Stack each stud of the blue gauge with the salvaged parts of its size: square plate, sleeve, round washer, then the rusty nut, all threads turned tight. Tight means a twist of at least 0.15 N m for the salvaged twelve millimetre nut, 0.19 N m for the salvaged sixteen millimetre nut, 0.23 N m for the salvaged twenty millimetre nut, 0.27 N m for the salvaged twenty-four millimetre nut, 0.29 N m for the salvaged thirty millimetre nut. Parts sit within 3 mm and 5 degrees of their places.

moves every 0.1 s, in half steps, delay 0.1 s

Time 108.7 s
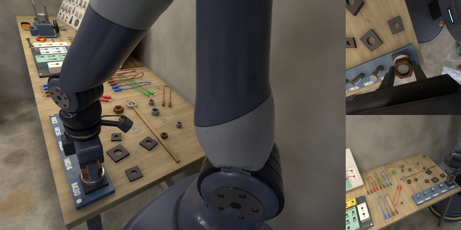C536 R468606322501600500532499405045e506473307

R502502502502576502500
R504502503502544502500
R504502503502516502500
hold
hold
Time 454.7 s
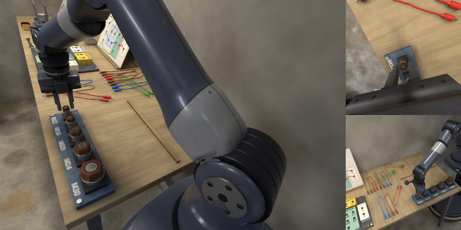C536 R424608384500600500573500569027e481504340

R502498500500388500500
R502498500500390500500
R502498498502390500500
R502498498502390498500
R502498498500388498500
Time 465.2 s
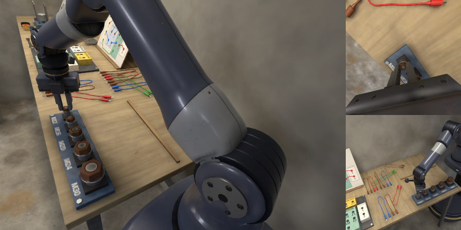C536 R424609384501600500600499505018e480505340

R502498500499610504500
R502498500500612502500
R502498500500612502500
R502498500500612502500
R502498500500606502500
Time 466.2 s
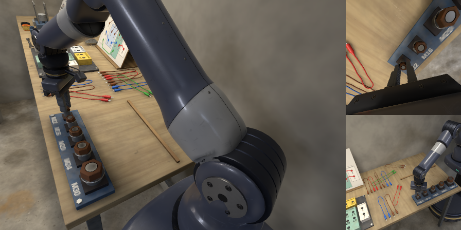C536 R424609384500600500490500400018e480504340

R504498501500546500500
R502496500500526500500
hold
hold
R502496500500504500510
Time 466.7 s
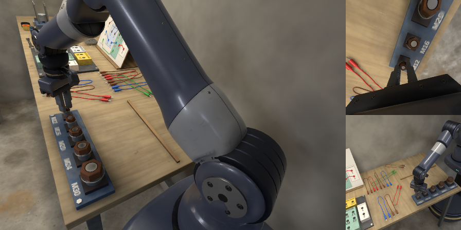C536 R424609384500600500470500404018e480504340

hold
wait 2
R502500498
hold
hold
R504488499
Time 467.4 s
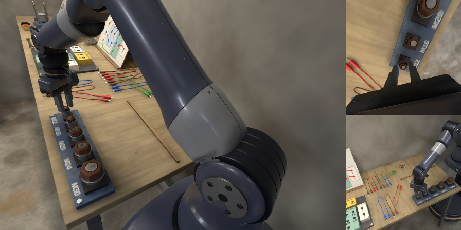C536 R424609384500600500469500405028e480505340

R504476499
R502456498
R502440500500498500500
R502422500500490500500
R506416501500482500500
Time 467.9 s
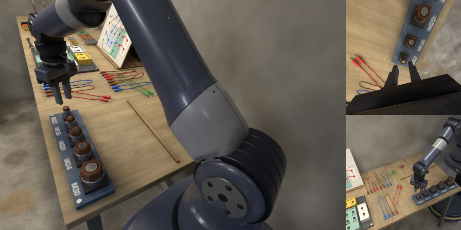C536 R424596384500600500472500404028e484499337

R512412504500474500500
R517412509500470500500
R524416516500470500500
R533420521500468500500
R541430524500468500500
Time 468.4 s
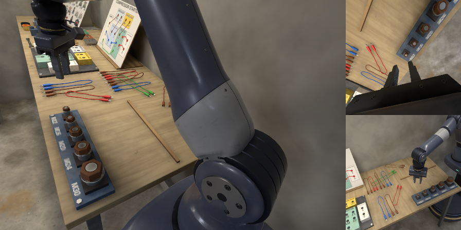C536 R429574388500600500499500400028e491491334

R542442527500468500500
R539456524500470500500
R531466519500470500500
R524476514500478498500
R515486508500488498500
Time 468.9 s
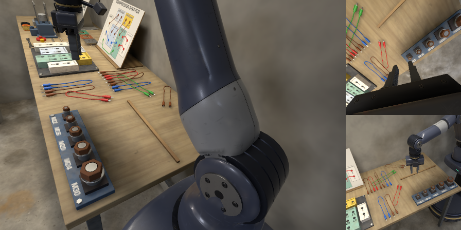C536 R438562393500600500526500403028e497487335

R508494503500494500500
hold
hold
hold
hold
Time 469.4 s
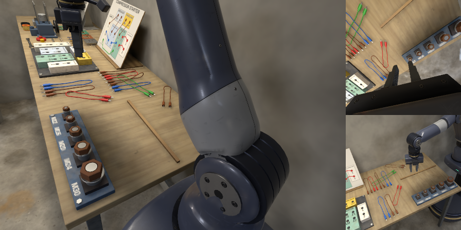C536 R439562394500600500528500404028e498487335

hold
hold
hold
hold
hold
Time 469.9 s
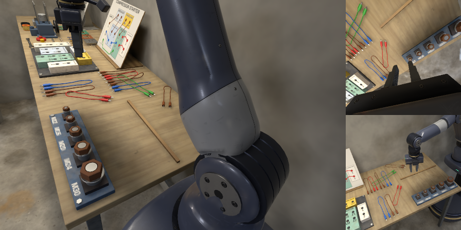C536 R439562394500600500528500404028e498487335

done
